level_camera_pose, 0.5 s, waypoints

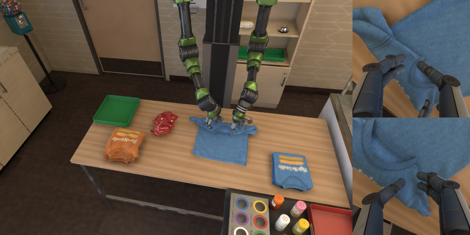R 166 1127 980, -1 100 -2, -82 -2 -57, 21, tips 0 -20 145, 12 18 147, -12 18 147. L 307 1127 943, 1 100 2, -73 2 -68, 21, tips 0 19 145, 12 -18 146, -12 -19 146. Base. Camera 1190, -4 73 68, 100 6 0
R541782495499600498418498443021t500500500i500500500m500500500 L577782486501600502427502432021t500500500i500500500m500500500 B500500500

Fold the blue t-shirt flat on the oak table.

R542784496499600498433498426022 L577784486502600502429502430021
